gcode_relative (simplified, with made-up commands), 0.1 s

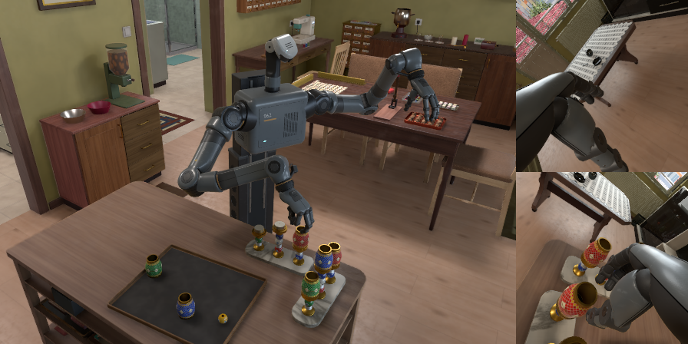R 539 -173 189, 0 0 -100, 97 23 0, 39, tips 17 18 124, 26 74 124, 6 73 124, -13 42 56. L 423 463 448, 0 0 -100, -100 0 0, 96, tips 17 13 122, 29 -106 123, 6 -107 125, -18 -107 121. Camera 1441 -857 1020, -76 43 -49, 49 87 2

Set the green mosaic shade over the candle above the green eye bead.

T1 G91 G1 X-1.7 Y-21.5 Z-0.2 A0.0 B0.0 C0.0 S48.3
T1 M100 (ring) 0.0 0.0 1.0
T2 G91 G1 X0.1 Y-0.1 Z0.0
